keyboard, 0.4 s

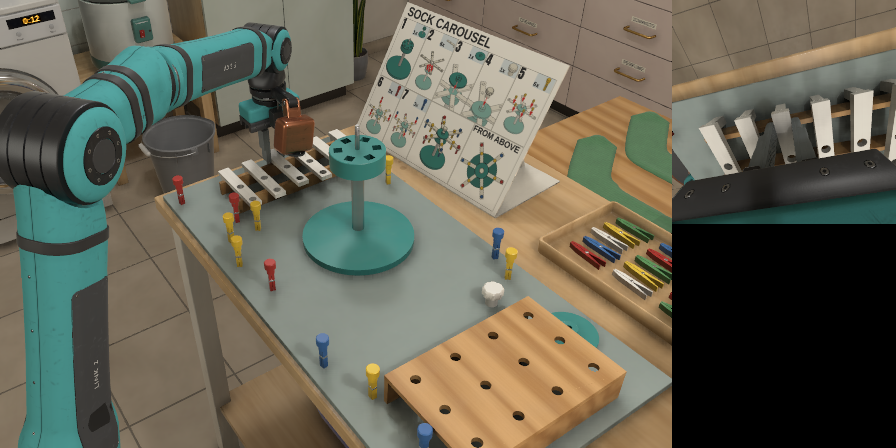R -146 745 1218, 0 100 0, 83 0 55, 22. Camera 807, -2 61 79, 100 3 0

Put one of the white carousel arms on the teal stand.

> d25 r88 s35 k1 l1 x22
